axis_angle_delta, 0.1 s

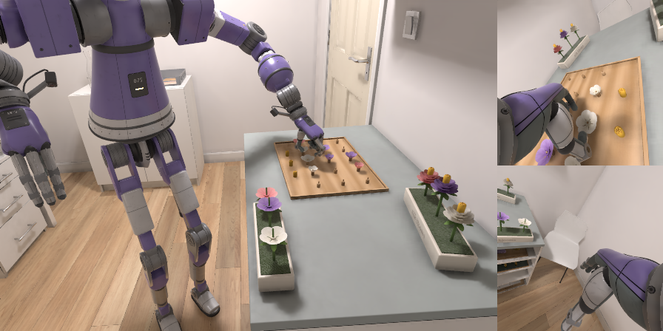R 379 -302 273, 0 0 -100, 100 0 0, 96, tips 15 -12 123, 21 106 124, 4 106 125, -13 107 122. L 320 455 41, 0 0 -100, -99 -13 0, 29, tips 16 -17 107, 16 -77 107, 7 -43 74, -10 -40 66. Base. Camera 994 -301 542, -72 52 -47, 61 79 -6

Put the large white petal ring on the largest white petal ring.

right position: 0.0 0.0 0.0
left position: 0.0 0.1 -1.1; gripper: 2.9; index: 0.0 0.0 0.0; middle: 0.0 0.0 0.0; ring: 0.0 0.0 -0.1
base: 0.0 0.0 0.0
